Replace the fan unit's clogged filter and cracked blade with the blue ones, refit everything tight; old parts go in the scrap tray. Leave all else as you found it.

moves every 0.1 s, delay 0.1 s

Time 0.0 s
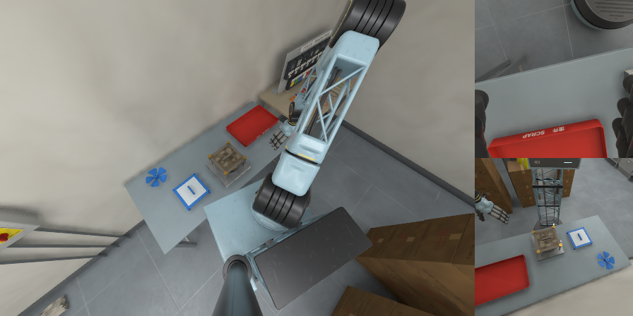C560 R582723413500600500410500456152t500408676i530590678m500590678r470590678e577546371

hold
R493495497500504500500t500503500i500497500m500497500r500497500
R481487493500510500500t500507500i500493500m500493500r500493500
R467478488500516500500t500510500i500490500m500490500r500490500
R456471485500522500500t500511499i500490499m500490499r500490499
R449466482500526500500t500509499i500490499m500490499r500490499
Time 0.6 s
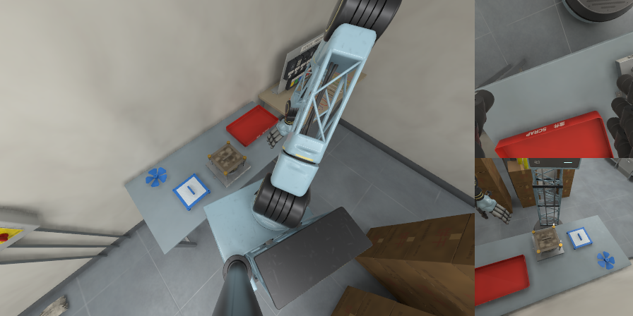C560 R573717409500600500404500472142t500416677i530581679m500581679r470581679e570541369

R446464481499527500500t500508500i500490500m500490500r500490500
R445463480499528500500t500507500i500489500m500489500r500489500
R447464481499528500500t500506500i500489500m500489500r500489500
R449466482499526500500t500507500i500488500m500488500r500488500
R452468483499524501500t500507499i500489500m500489500r500489500
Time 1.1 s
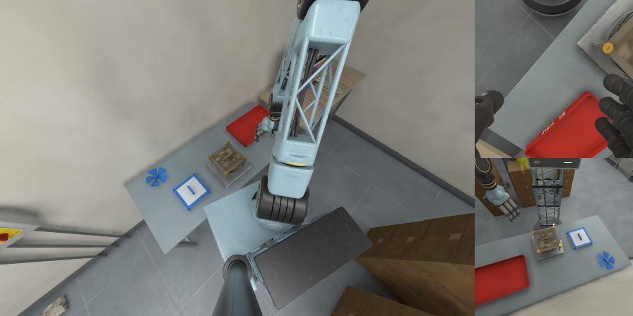C560 R546699400501600501402501520114t500427676i530565678m500565678r470565678e545524358

R455470484500523501500t500508499i500489500m500489500r500489500
R456471484499522500500t500509500i500489500m500489500r500488500
R457471485499522500500t500510500i500488500m500488500r500488500e473482466
R457471486499522500500t500510500i500488500m500488500r500488500
R458472485500522501500t500511500i500488500m500488500r500488500
